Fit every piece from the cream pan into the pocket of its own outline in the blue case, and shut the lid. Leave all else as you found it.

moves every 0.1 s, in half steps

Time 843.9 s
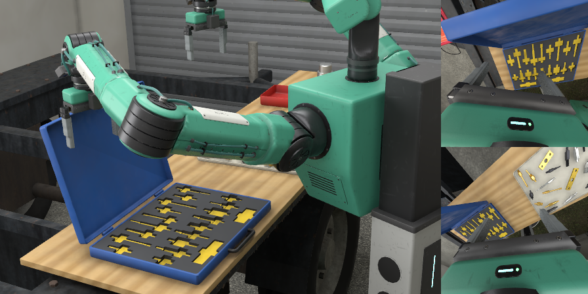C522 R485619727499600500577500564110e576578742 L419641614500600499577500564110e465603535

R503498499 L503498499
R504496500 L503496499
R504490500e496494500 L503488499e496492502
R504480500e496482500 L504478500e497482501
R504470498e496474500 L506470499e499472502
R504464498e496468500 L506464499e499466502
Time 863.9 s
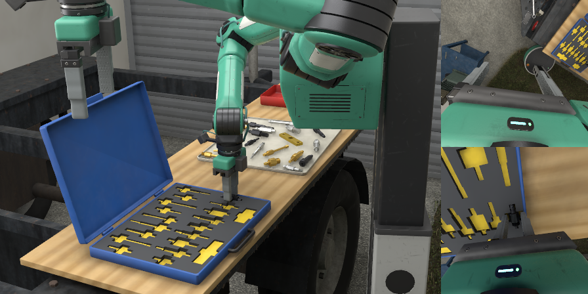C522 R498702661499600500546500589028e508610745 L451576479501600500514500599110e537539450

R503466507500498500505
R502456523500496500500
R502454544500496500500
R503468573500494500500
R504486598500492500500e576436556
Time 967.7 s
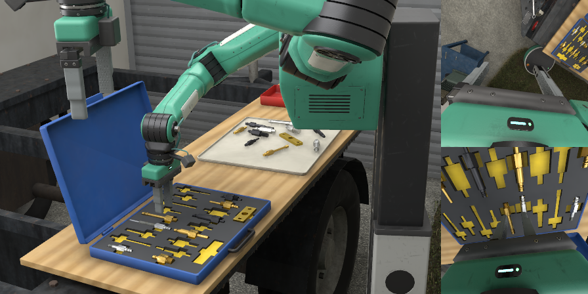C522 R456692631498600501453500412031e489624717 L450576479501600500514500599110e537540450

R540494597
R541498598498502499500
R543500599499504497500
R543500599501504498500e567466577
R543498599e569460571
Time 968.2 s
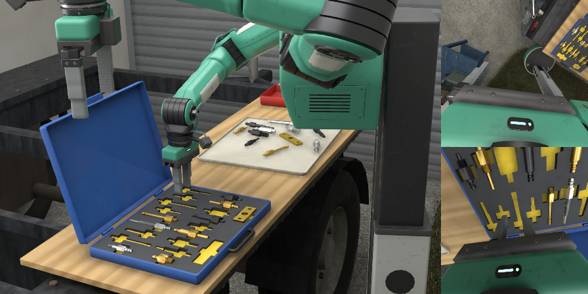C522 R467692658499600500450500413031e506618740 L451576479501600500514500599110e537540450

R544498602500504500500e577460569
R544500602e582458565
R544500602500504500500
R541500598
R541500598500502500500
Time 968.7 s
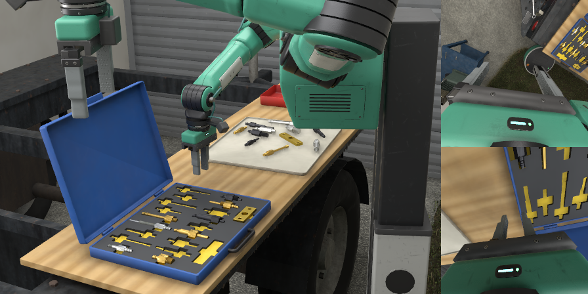C522 R477692683499600500448499415031e529606758 L451576479501600500514500599110e537540450

R542500601501504498500
R542498601501504498500
R542498601500504500500
R544500602
R542500601500504500500
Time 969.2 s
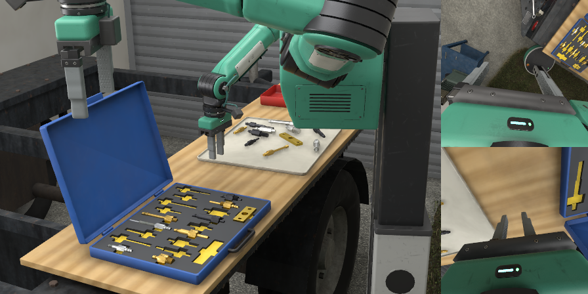C522 R489692711499600500445500416031e553592766 L451576479501600500514500599110e537540450

R541498598
R541498598500502500500
R541500598500504500500
R542500601
R543498599500504500500
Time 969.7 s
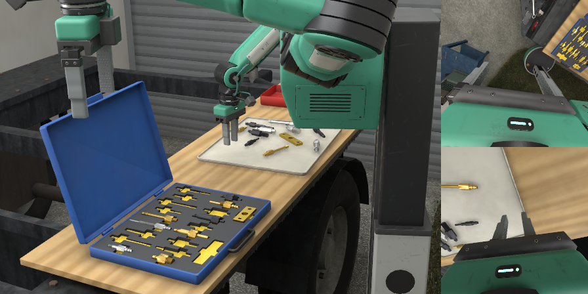C522 R500692739499600500443500418031e569579767 L451576479501600500514500599110e537540450

R541498598
R543500599501504498500
R543500599
R542498596500502500500e525484497
R542498596500504500500e524490496
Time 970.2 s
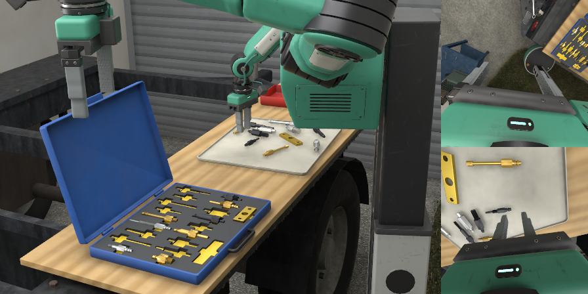C522 R512692769500600500440500420031e578571766 L451576479501600500514500599110e537540450

R539498594
R537500586500502500500
R533502574500502500500
R526506560503502499500
R520512546503502499500
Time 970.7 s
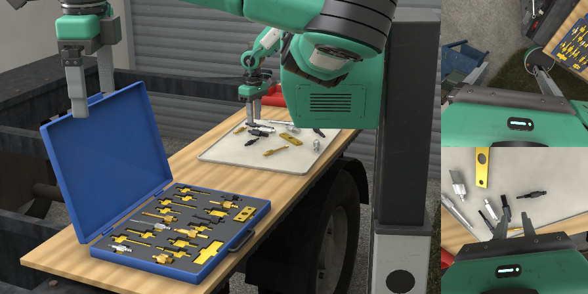C522 R521693792500600500438500422031e580570765 L451575479501600500514500599110e537540450

R513516528
R507514514
R504508505
hold
hold
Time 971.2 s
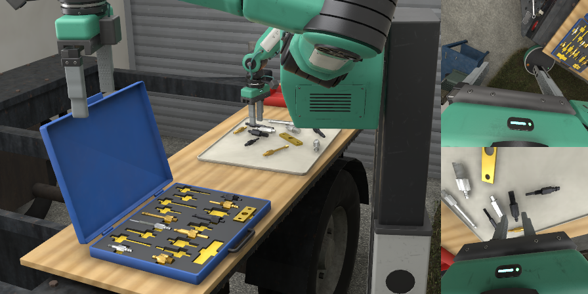C522 R523696796500600500438500422031e578572766 L451575479501600500514500599110e537540450

hold
hold
hold
R499500497
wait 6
R504514498
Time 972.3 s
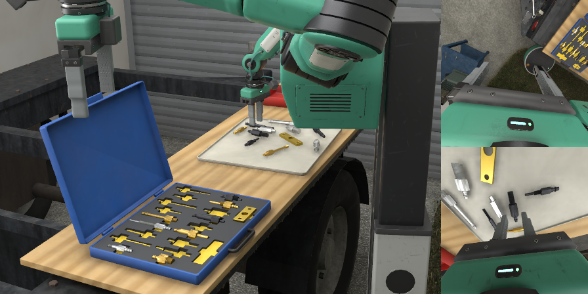C522 R523696796500600500438500422031e577572766 L451575479501600500514500599110e537540450

R506532499
R503538499499500502500
R503536499
R503526499502500501500
R503518499
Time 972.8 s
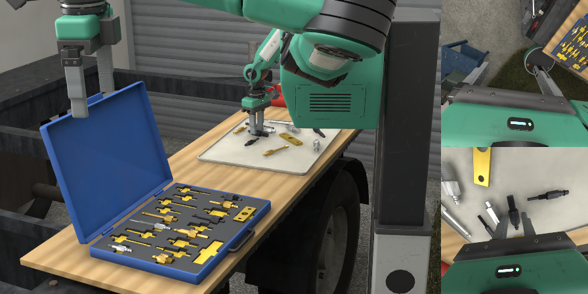C522 R523705796499600500438500422031e573577767 L450575479501600500514500599110e537540450

R501508498
hold
hold
R503498499500500500469
hold
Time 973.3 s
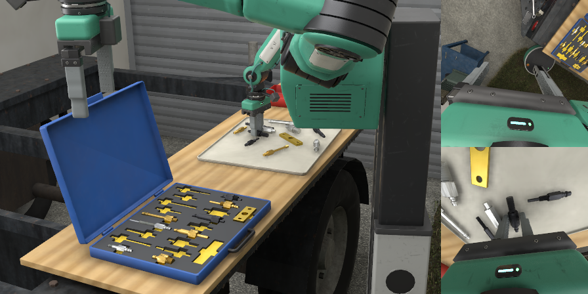C522 R523707796499600500438500422021e572578767 L451575479501600500514500599110e537540450

hold
hold
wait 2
R500482500
R501466498
R500450493
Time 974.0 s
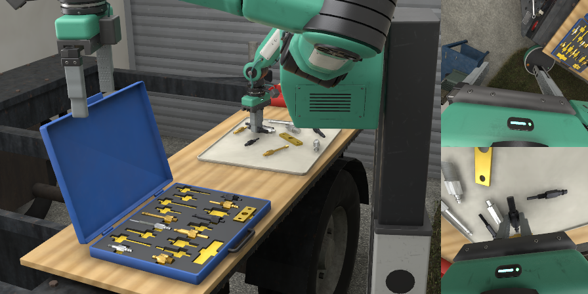C522 R523702796499600501438500422021e574576766 L450575479501600500514500599110e537540450

R495442478500498500500
R487450451
R478464424499498502500
R473482409499496502500
R471492401
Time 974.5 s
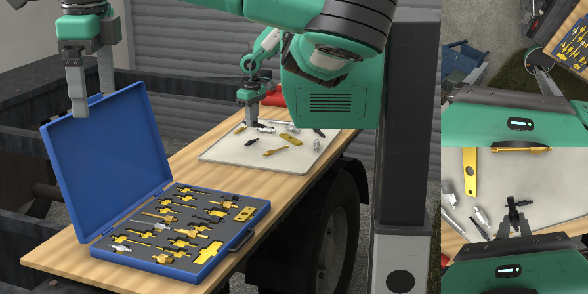C522 R518693778499600501440500420021e580569765 L451576479501600500514500599110e537540450

R472498396498498499500
R472498399498498499500
R472498399500496500500
R471498398
R472498399498498499500
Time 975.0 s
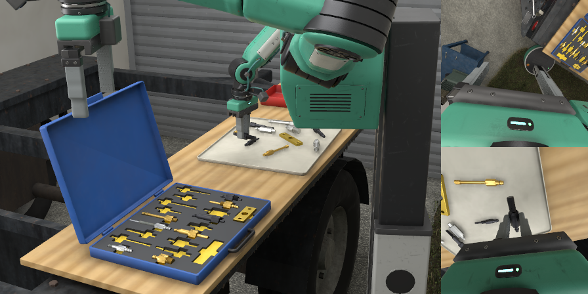C522 R509692750499600501441500419021e576573766 L451575479501600500514500599110e537540450

R472498399498498499500
R471498398500496500500
R471498398
R471498401499498502500e445542500
R472498399497496501500
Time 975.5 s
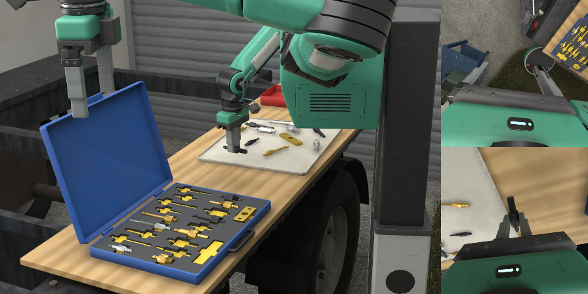C522 R502693724499600500443500418021e564583767 L451576479501600500514500599110e537540450

R471498401
R472498399500498500500
R472498399500496500500
R472498399e417556477
R471498401500498500500e413556472
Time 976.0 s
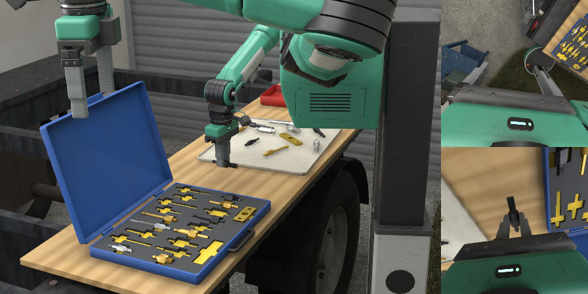C522 R493692693500600500446500416021e544598763 L451576479501600500514500599110e537540450

R471498401500496500500e413558465
R471498401e414558456
R471496401499498502500e415556447
R471498401499498502500e415552443
R472498399500496500500
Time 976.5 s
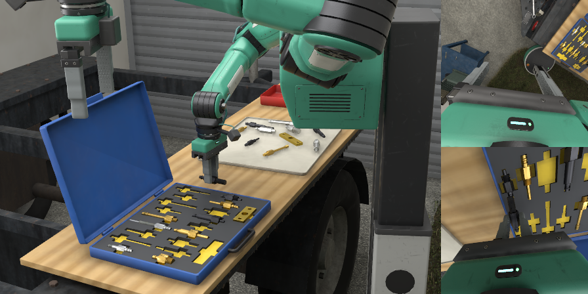C522 R485692668499600500448500415021e521614751 L450576479501600500514500599110e537540450

R472498399
R473498402500498500500
R475498403499496502500e428536423
R473498402e430530417
R471498401498498499500e435530413
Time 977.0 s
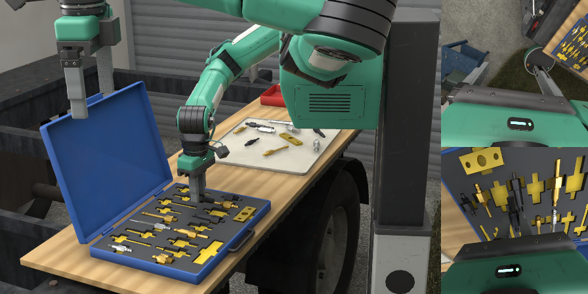C522 R476692637500600500451500413021e500626729 L450576479501600500514500599110e537540450

R472498403498496499500e442526410
R474496404e447522409
R473496406499498502500e454518409
R476500415499498502500e462514416
R482502429499498502500
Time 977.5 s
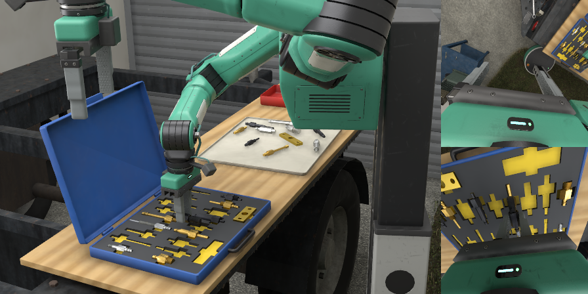C522 R468693611500600500453500412021e486631705 L450576479501600500514500599110e537540450

R485508445499498502500
R490514460
R495518475
R499518490
R501510498
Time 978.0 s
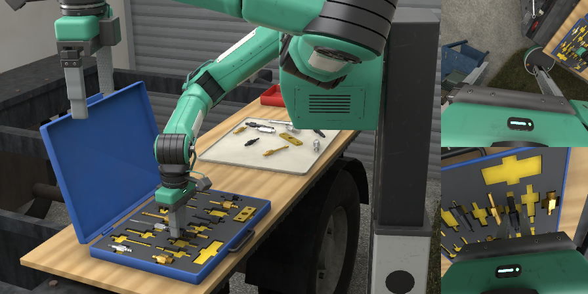C522 R466697603500600500453500412021e484634694 L450576479501600500514500599110e537540450

hold
hold
hold
hold
R502498504
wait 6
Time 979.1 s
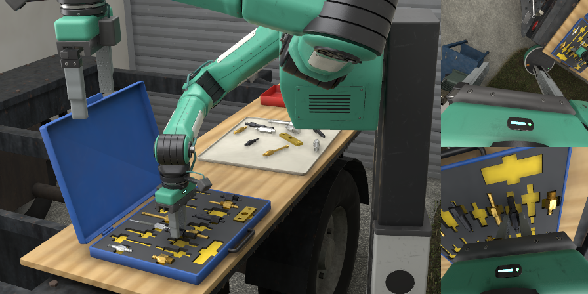C522 R466697603500600500453499412021e484634694 L450576479501600500514500599110e537540450

R506504502
R506510502502500501500
R506512502
R507510500
R504506500
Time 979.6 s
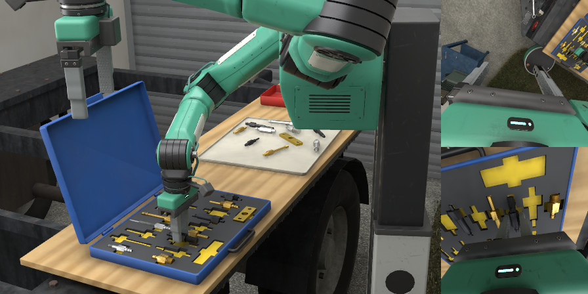C522 R467701603499600500453500412021e485636694 L450576479501600500514500599110e537540450

R502504501
R502504501
R503504502
R503502502
R502502501
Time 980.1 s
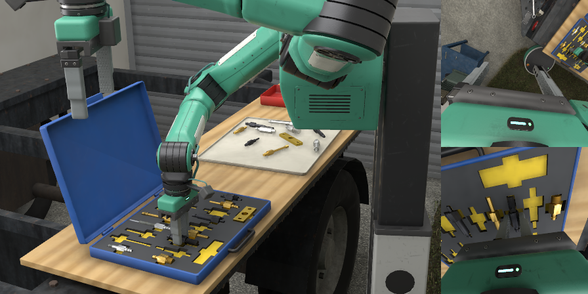C522 R467702603499600500453500412021e485636694 L450576479501600500514500599110e537540450

R502502501
hold
hold
hold
R502498501499500502510
R502498501499500502504
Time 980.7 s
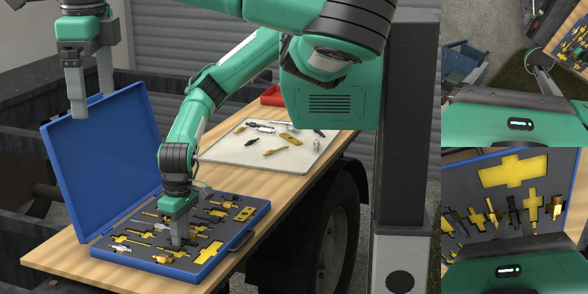C522 R467703603499600500453500412027e485636693 L450576479501600500514500599110e537540450

R503498502
hold
hold
hold
R502484504
R503468507500498500500
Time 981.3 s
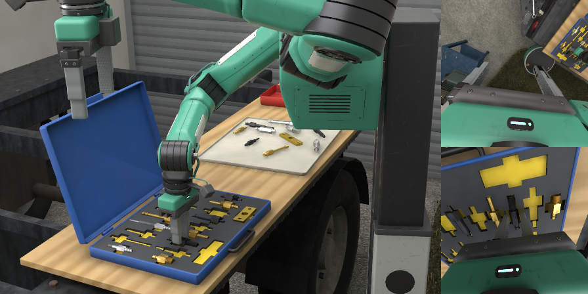C522 R467700603499600500454499411025e485636694 L450576479501600500514500599110e537540450

R511456516500492500500
R520452532500484500508
R532464557500478500500
R544482579501474498500
R551494590501472498500e527472584
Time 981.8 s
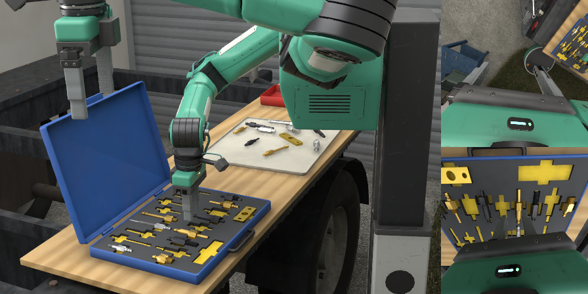C522 R475692618499600500471500404033e486630707 L450576479501600500514500599110e537540450

R553498591498472499500e533468586
R552498593499472497500
R552500593501472498500
R553500591501472498500
R555498592501470498500
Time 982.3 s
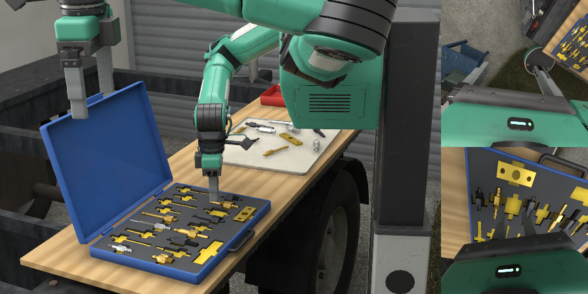C522 R487692640500600500495500400033e499622731 L450576479501600500514500599110e537540450

R554498594500470500500e562454581
R552500593498472499500e567448577
R552500593499472497500e573448571
R554498594501472498500e583448568
R553498591500472500500e587444561
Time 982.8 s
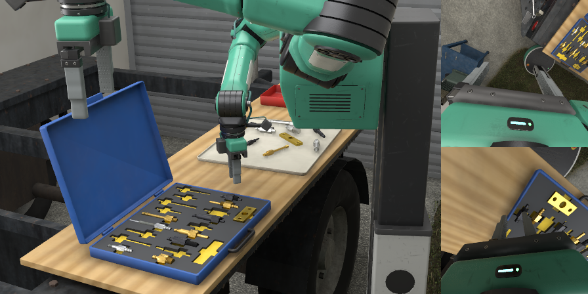C522 R503692669501600500526500404033e519608753 L450576479501600500514500599110e537540450

R554498594500470500500
R553500591501470498500
R557500592501472498500
R557500589501472498500
R558498590501470498500
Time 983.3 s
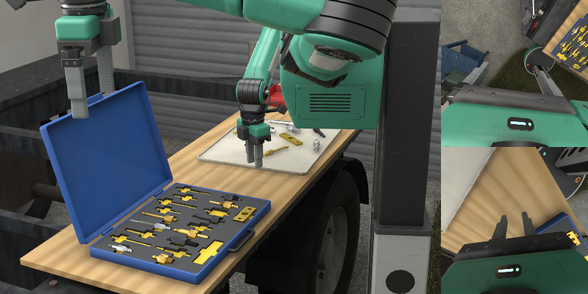C522 R518692694502600501552500415033e548591765 L451576479501600500514500599110e537540450

R561498587500470500500
R562500585500472500500
R564500584501472498500
R564498582501470498500
R564498584500470500500e596442481
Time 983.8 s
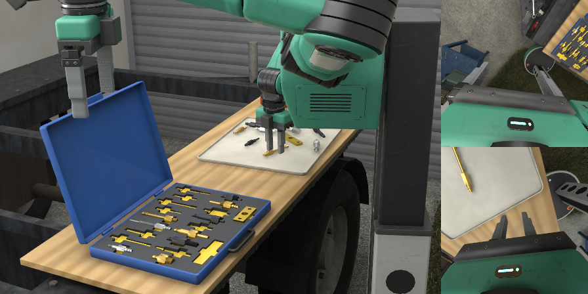C522 R533691716502600502572500431033e578574766 L451576479501600500514500599110e537540450

R564500584500472500500e587448475
R566500583500472500500
R566500583502470501500
R566498583503470499500
R564498582501470498500
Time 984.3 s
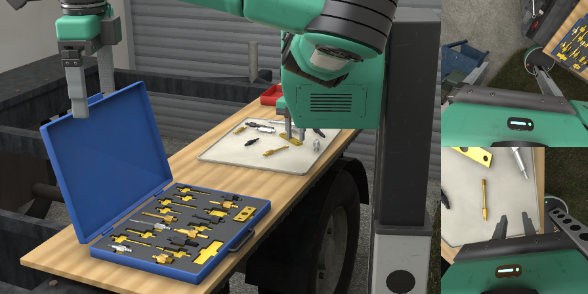C522 R553691742502600503590500456033e597559759 L451576479501600500514500599110e536540450

R564500582500470500500
R562500578500472500500
R557500570501476498500e497472493
R549502560503478499500
R541506550502482501500
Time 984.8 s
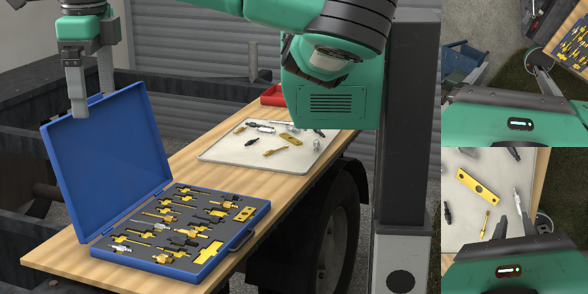C522 R567692760501600504597500476033e597550757 L451576479501600500514500599110e536540450

R533512538500486500500
R521516523500490500500
R511518512500492500500
hold
hold
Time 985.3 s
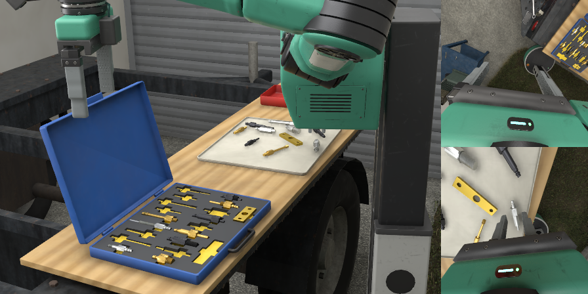C522 R571696766501600504599500486033e593551759 L451576479501600500514500599110e536540450

R503498499
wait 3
R501500498
hold
R501500498
hold
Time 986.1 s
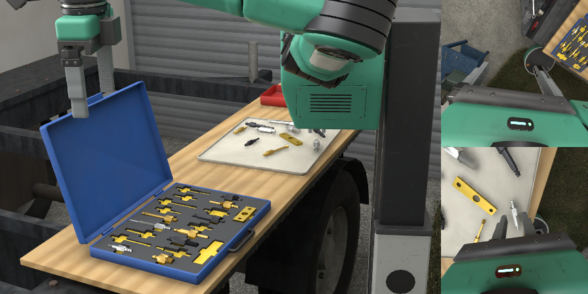C522 R571696766501600504599500485033e593551759 L451576479501600500514500599110e536540450

hold
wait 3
R502516501
R502534501500498500500
R500540500
R503536499
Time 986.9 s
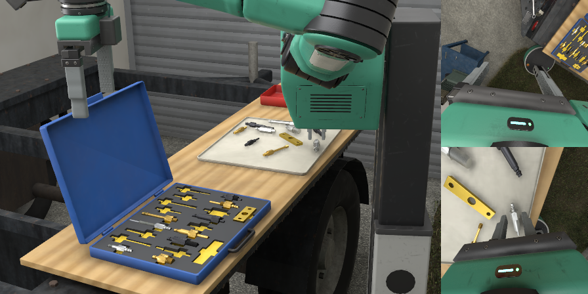C522 R571703766501600504599500486033e591557761 L451576479501600500514500599110e536540450

R503528499
R501518498
R501508498
hold
hold
R500500500500500500467
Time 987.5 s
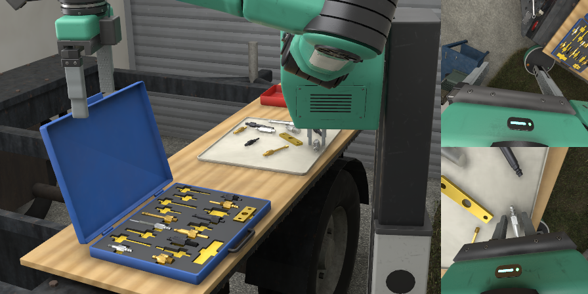C522 R571706766501600504599500486033e590561762 L451576479501600500514500599110e536540450

hold
hold
R503498499
hold
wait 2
R501484498
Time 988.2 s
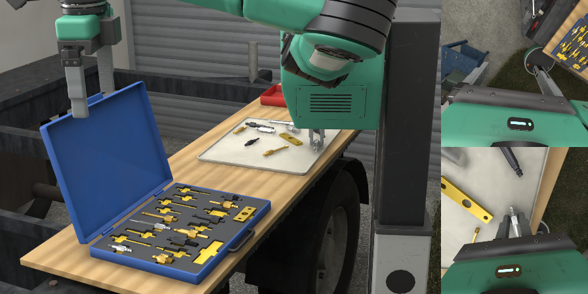C522 R571707766501600504599500486022e589561762 L451575479501600500514500599110e536540450

R501466498
R498452492500506500500
R489442481500514500500
R471452457500520500500
R451468435500524500500e539502484
